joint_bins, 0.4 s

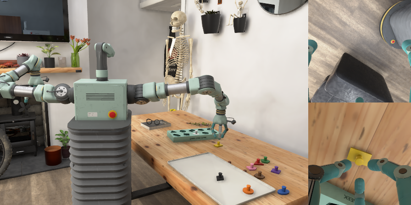R joints 54 114 -88 84 -91 72 20, 134 -727 69, 0 0 -100, -27 96 0, 32, tips 0 -24 146, 21 12 146, -21 12 147. L joints 154 89 -120 122 -145 165 -128, 276 458 287, 0 0 -100, 0 -100 0, 142, tips 0 82 147, 71 -41 147, -71 -41 147. Torso joints 307. Base. Camera -1353 -188 609, 98 -7 -21, -7 -100 2

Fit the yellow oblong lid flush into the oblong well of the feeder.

133 119 109 123 135 109 133 58 128 128 128 128 128 128 128 128 128 128 128 128 128 128 128 128 255 128 128 128 128 128 128 128 128 128 128 128 128 128
